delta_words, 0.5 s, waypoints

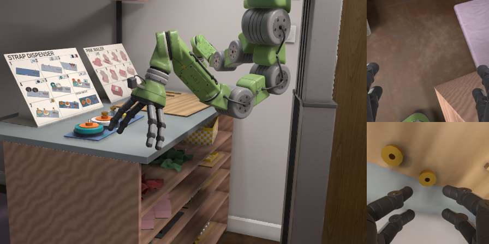R 88 391 2418, 1 94 34, -100 0 1, 39, tips 18 -27 146, 18 28 146, -18 28 146, -18 -27 146. L -119 316 1102, -33 91 -26, -75 -8 66, 126, tips 18 74 147, 18 -74 147, -18 -74 147, -18 74 147. Base. Camera 449, 1 24 97, 100 -3 0

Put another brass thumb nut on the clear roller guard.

R right 1 down 17 tipaway 0 close 1t500500500i500500500m500500500r500500500 L right 0 tipaway 0 B500500500
